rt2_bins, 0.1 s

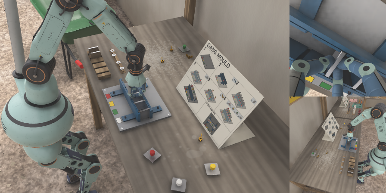R 341 -192 67, 0 6 -100, -12 -99 -6, 3, tips 0 -15 146, 4 4 145, -7 4 144. Base. Camera -124 -1120 1076, 35 62 -70, 87 -49 0

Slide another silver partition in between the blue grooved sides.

0 128 128 128 128 128 128 252 128 124 129 132 131 130 124 130 130 128 128 128
